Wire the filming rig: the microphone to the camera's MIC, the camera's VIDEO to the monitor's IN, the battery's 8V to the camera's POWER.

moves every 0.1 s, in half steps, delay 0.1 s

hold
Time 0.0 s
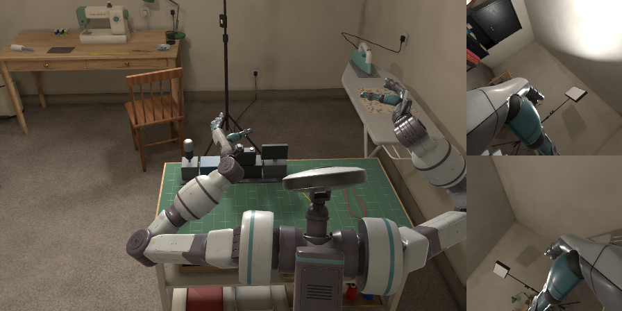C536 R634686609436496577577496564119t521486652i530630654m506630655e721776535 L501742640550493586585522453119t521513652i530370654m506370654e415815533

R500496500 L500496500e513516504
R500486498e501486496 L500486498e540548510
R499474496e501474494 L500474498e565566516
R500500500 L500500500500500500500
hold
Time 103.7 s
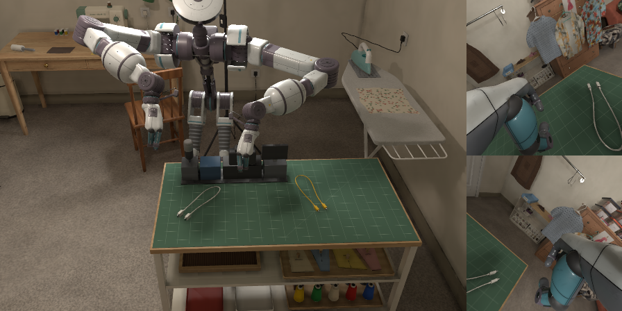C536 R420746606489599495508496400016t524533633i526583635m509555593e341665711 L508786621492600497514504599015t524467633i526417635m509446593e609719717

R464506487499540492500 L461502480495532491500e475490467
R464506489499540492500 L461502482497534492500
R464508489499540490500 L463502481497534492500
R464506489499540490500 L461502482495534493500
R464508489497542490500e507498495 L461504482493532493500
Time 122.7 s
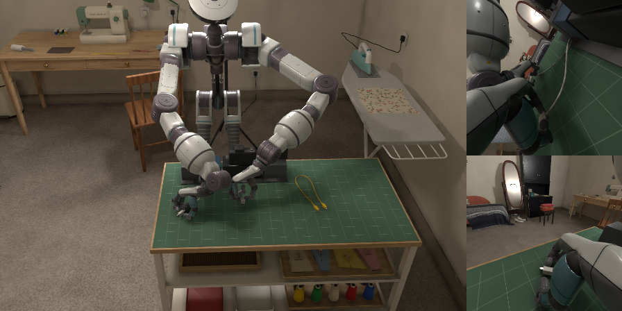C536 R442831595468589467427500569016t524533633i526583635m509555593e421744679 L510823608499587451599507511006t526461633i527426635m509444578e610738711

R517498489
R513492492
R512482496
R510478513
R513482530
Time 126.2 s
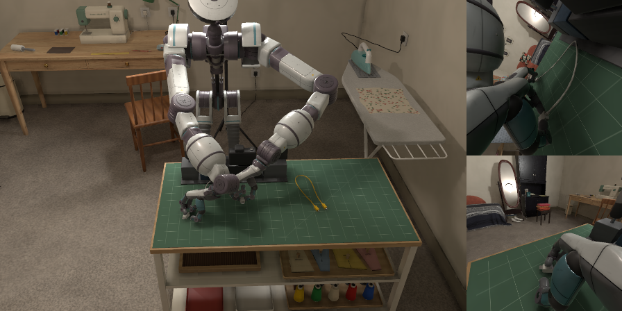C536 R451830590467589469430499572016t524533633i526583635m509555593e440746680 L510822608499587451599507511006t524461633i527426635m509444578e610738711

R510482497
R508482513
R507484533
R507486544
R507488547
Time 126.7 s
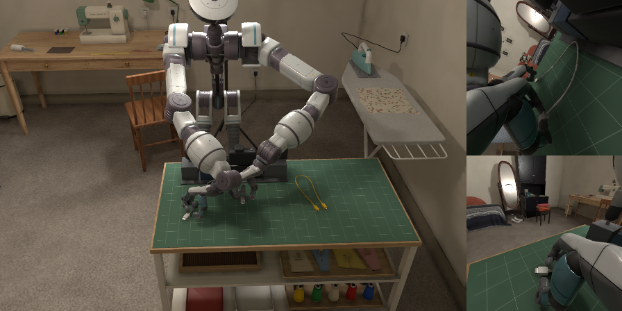C536 R453826594467589468430500572016t524533633i526583635m509555593e436744679 L510823608499587451599507511006t524461633i527426635m509444578e610738711

R507488547e446480492
R507488544e456474492
R504490528e477480495
hold
hold
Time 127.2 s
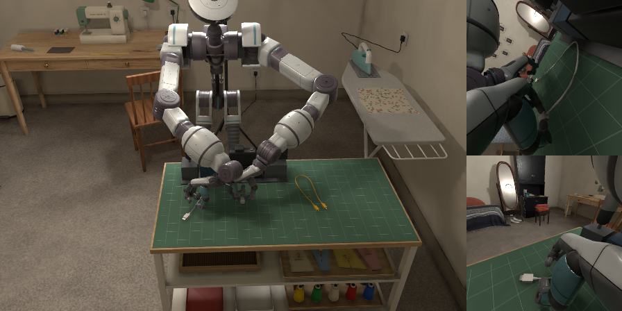C536 R455823603467589468430500571016t524533633i526583635m509555593e423739677 L510822608499587451599507511006t524461633i527426635m509444578e610738711

hold
hold
hold
R487510484500494500500
R473522470500486500500
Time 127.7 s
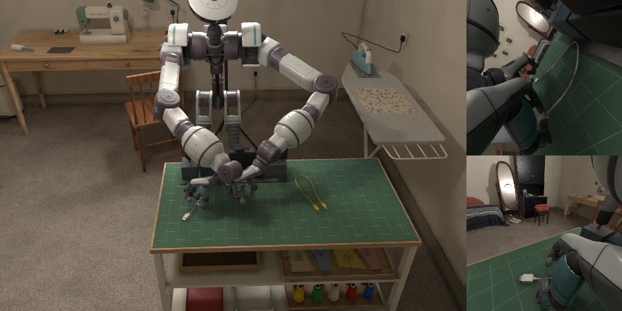C536 R455824603467589469430499572016t524533633i526583635m509555593e424739678 L510823608499587451599507511006t524461633i527426635m509444578e610738711

R468532464500482500500
R473532468500484498500
R483532478500490498500
R490532489
R500522498498498500500
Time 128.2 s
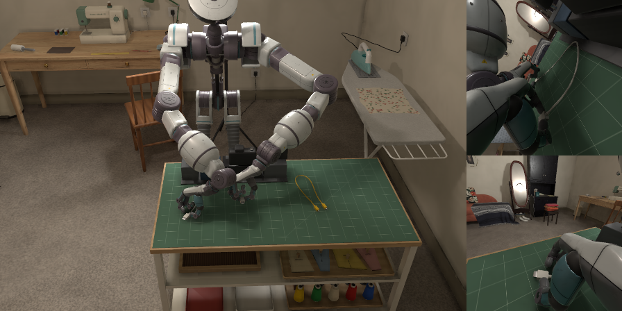C536 R449831595472589466423500563016t524533633i526583635m509555593e423742678 L509823608499587451599507511006t524461633i527426635m509444578e610738711

hold
hold
hold
Rt500502500i500498500
Rt500505500i501495500
hold
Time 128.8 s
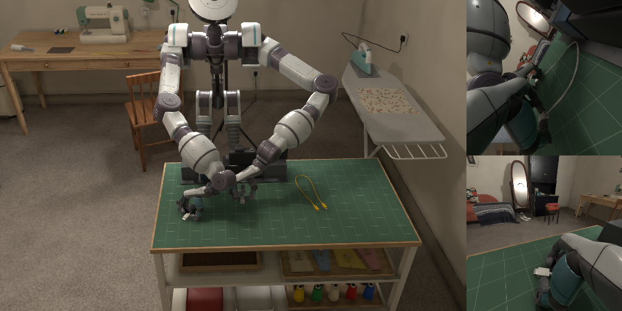C536 R448833595471589465422500563015t525533633i526583635m509555593e424743678 L510822608499587451599507511006t524461633i527426635m509444578e610738711

Ri500495500
Ri500495500
Rt499501500i500495500
Rt500498499i500499499
Rt501508496i502492495m500500498
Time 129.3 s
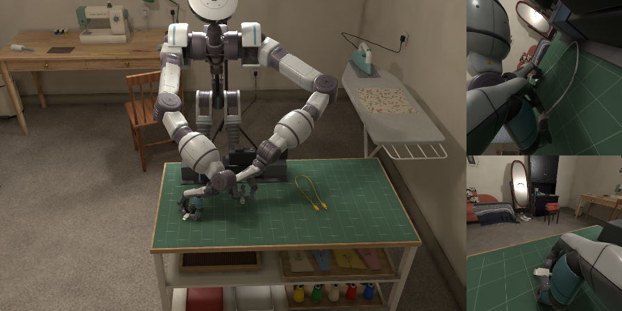C536 R449833595471589465422500563007t524538634i526576636m509555593e424743678 L510823608499587451599507511006t524461633i527426635m509444578e610738711

Rt502518491i503483490m500499496
Rt503524488i505478487
Rm500500496
Rt503525487i505476486m500500496
Rm500500496
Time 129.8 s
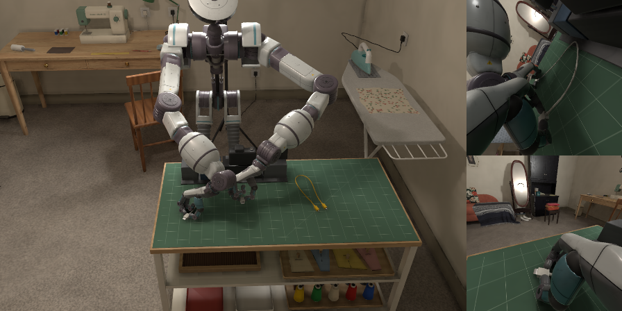C536 R449833595471589465422500563005t525539632i527574635m509554588e424743678 L510823608499587451599507511006t524461633i527426635m509444578e610738711

Rm500500496
Rm500500496
R500498498 L500498500
R501488496m500500497 L502488502
R505472491 L505476505
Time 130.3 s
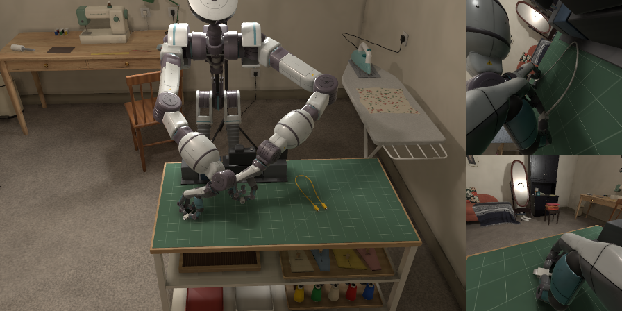C536 R449833595471589465422500563005t525539633i527574636m509554582e424743678 L510822608499587451599507511006t524461633i527426635m509444578e610738711

R510452486500498500500m500501498 L509458509
R513438482500496500500 L512446512
R517422477500486500500 L514430514502498500500e525462516
R518410473500476500500 L517420516502496500500e527454518
R516404471500470500500 L517414518502494500500t502488496i503513493e527452520
